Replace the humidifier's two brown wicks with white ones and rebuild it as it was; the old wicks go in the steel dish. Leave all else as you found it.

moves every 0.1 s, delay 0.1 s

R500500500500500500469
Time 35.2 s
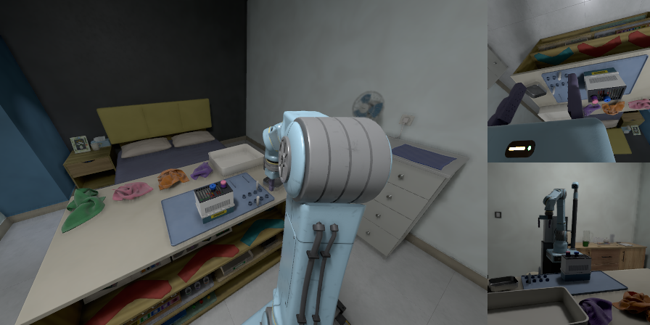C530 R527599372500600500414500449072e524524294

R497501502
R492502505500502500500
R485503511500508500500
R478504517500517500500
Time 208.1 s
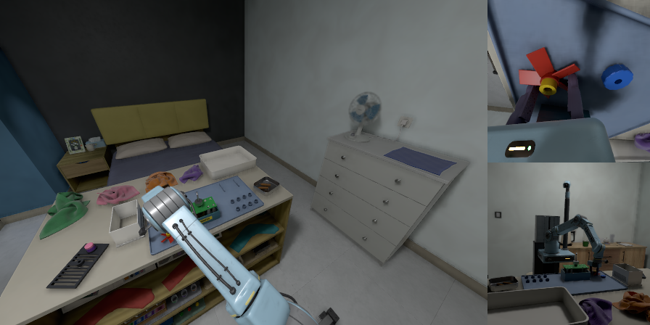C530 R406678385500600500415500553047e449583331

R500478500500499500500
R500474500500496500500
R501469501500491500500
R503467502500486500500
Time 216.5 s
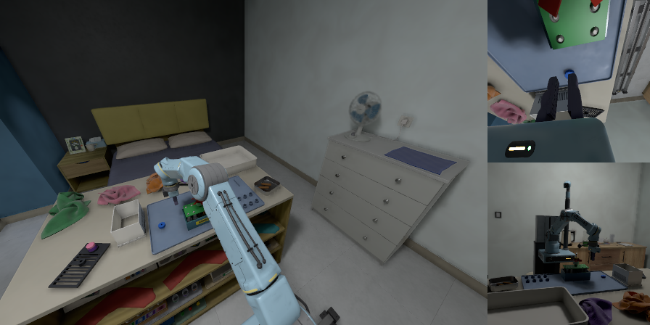C530 R417646403499600500550500413016e472572348

B500552500
B501558500
B501560500
B500561499
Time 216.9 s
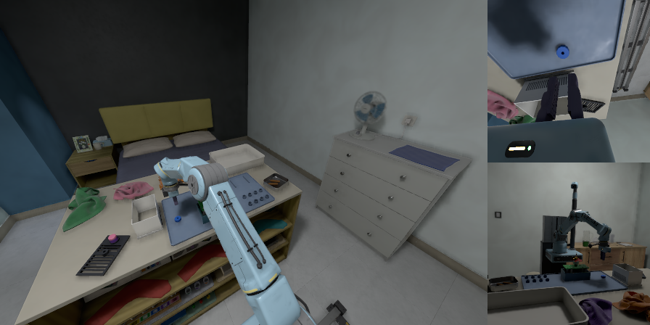C530 R417646402499600500550500413016e471572347

B500557499
B501551500
B501541500
B500531500
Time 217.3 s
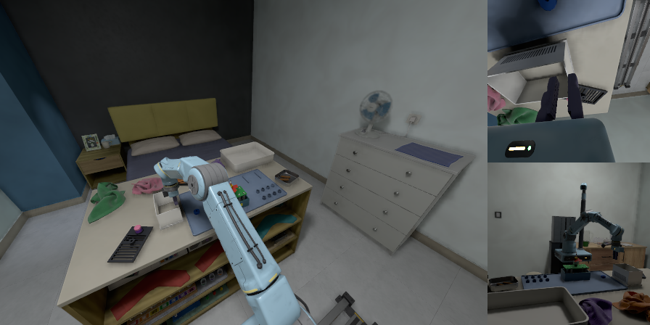C530 R417646403500600500550500413016e472572348

B500518500
B500507500
hold
hold
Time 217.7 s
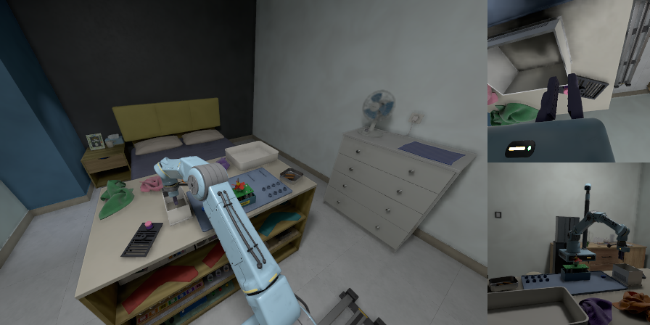C530 R417646403500600500550500413016e474572349

hold
hold
R500504500
R500510500
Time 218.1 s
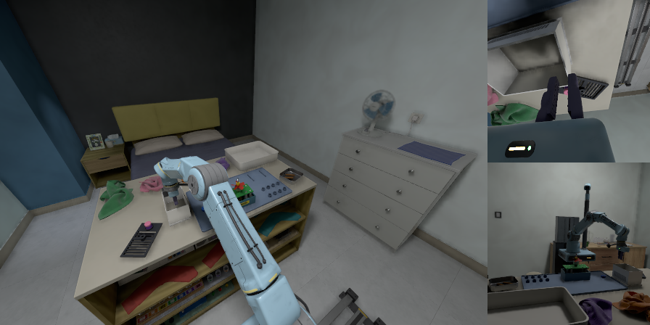C530 R417646403499600500550500413016e474573349

R500520500
R500526500
R500526500
R500521501
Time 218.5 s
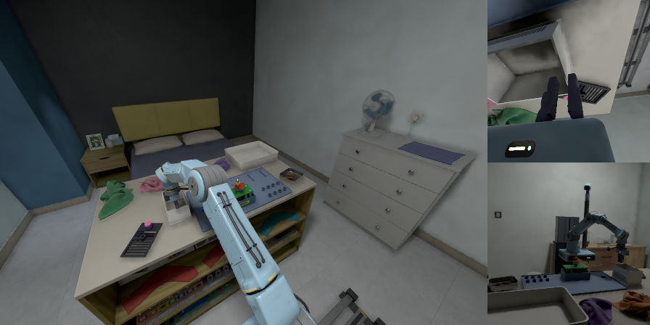C530 R417655403500600500550500413016e473576351

R499515502
R498509504
R498503503
hold
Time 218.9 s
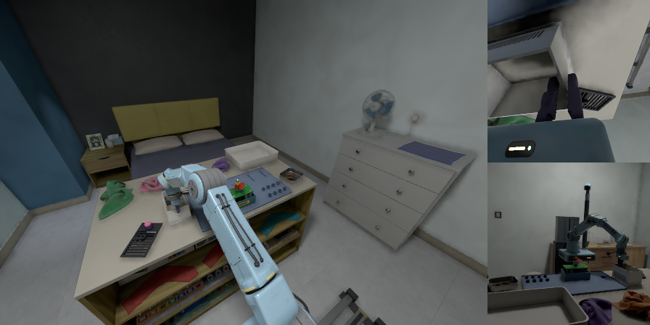C530 R416661404500600500550500413016e472580353

hold
R500500500500500500484
hold
hold
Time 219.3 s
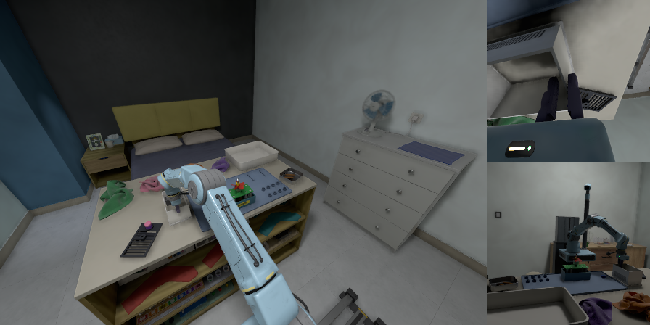C530 R416661404500600500550500413009e471580353

hold
hold
hold
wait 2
R500497500
